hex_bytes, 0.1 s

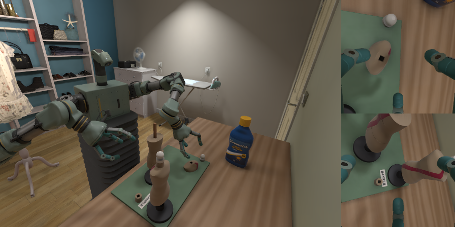R -182 381 520, 74 66 12, 34 -21 -92, 103, tips 0 -74 147, 60 35 147, -31 18 147. L 124 500 698, 52 85 2, 85 -52 3, 91, tips 0 51 147, 46 -26 147, -49 -28 147. Base. Camera 647, 1 40 92, 100 -3 0

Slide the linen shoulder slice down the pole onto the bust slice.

80080080080080080045580080080080080080080080080080F7E389781E87F73C5D5800800800800800800800800800800800800
